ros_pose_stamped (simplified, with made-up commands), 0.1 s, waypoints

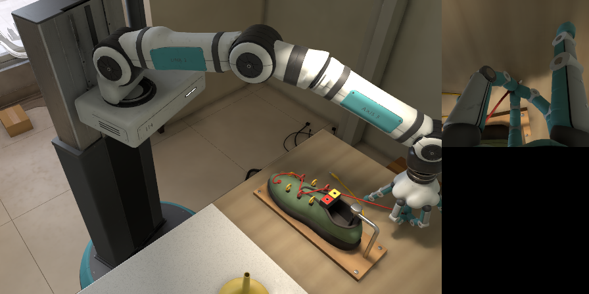R 812 147 36, 11 2 -99, 17 -99 0, 1, tips 0 -8 133, 95 -31 143, 5 4 130, -7 9 134, -97 -31 142. Base. Camera 730 -590 825, -39 61 -69, 84 54 0
pose: {position: {x: 0.8120, y: 0.1471, z: 0.0364}, orientation: {x: -0.995, y: -0.084, z: -0.058, w: 0.005}}
gripper: {position: 0.0013}
thumb: {thumb_x: 0.0000, thumb_y: -0.0085, thumb_z: 0.1334}
index: {index_x: 0.0946, index_y: -0.0306, index_z: 0.1434}
middle: {middle_x: 0.0048, middle_y: 0.0041, middle_z: 0.1301}
ring: {ring_x: -0.0068, ring_y: 0.0088, ring_z: 0.1338}
little: {little_x: -0.0975, little_y: -0.0314, little_z: 0.1417}
base: {forward: 0.0000, left: 0.0000, turn_left: 0.000}

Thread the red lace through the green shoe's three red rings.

pose: {position: {x: 0.8383, y: 0.1594, z: 0.0442}, orientation: {x: -0.988, y: -0.096, z: -0.121, w: 0.011}}
gripper: {position: 0.0004}
thumb: {thumb_x: 0.0000, thumb_y: -0.0024, thumb_z: 0.1283}
index: {index_x: 0.0999, index_y: -0.0326, index_z: 0.1393}
middle: {middle_x: 0.0021, middle_y: 0.0035, middle_z: 0.1295}
ring: {ring_x: -0.0018, ring_y: 0.0037, ring_z: 0.1286}
little: {little_x: -0.0994, little_y: -0.0320, little_z: 0.1402}
base: {forward: 0.0006, left: -0.0001, turn_left: 0.000}
